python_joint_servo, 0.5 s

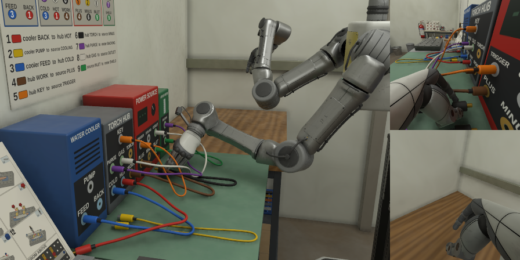R joints 57 -5 49 131 -42 -116 6, 504 -442 293, 37 21 -91, 43 -90 -3, 18, tips 15 27 134, 16 75 136, 7 47 80, -11 43 71. L joints 29 3 -18 78 -37 -99 131, 703 268 43, 57 12 -81, 22 -97 2, 5, tips 16 -36 134, 17 -66 135, 7 -49 68, -11 -46 61. Torso joints 740. Base. Camera 330 1410 507, 22 -94 -27, -97 -23 0
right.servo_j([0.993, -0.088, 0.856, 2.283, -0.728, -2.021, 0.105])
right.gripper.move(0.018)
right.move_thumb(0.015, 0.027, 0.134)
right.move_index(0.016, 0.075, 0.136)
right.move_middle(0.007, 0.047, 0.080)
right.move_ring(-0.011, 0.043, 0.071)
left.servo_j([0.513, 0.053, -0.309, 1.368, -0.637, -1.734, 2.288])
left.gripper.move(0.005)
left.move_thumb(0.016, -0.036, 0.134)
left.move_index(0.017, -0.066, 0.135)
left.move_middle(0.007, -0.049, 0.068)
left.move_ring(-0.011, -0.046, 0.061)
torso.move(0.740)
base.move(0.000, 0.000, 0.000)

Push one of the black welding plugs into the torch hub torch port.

right.servo_j([0.993, -0.088, 0.857, 2.284, -0.727, -2.021, 0.104])
right.move_index(0.016, 0.076, 0.136)
left.servo_j([0.530, 0.048, -0.305, 1.396, -0.643, -1.767, 2.255])
left.gripper.move(0.000)
left.move_thumb(0.019, -0.066, 0.121)
left.move_index(0.022, -0.037, 0.122)
left.move_middle(0.007, -0.048, 0.068)
left.move_ring(-0.011, -0.046, 0.060)
